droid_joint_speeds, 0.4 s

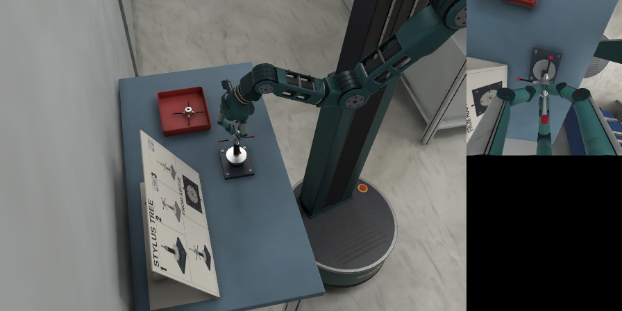R joints 109 31 84 -10 -76 -166, -112 -491 170, 0 0 -100, 57 82 0, 12, tips 0 -14 151, 12 7 151, -12 7 152. Torso joints 823. Base. Camera 664 -918 1254, -52 28 -81, 46 89 1

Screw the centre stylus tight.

[-0.20, 0.23, -0.43, -1.02, -0.52, 1.73, 0.95, 0.000, 0.025, -0.016, -0.029, -0.018, -0.024, 0.030, -0.016, -0.025, 0.000, 0.000, 0.000, 0.000]
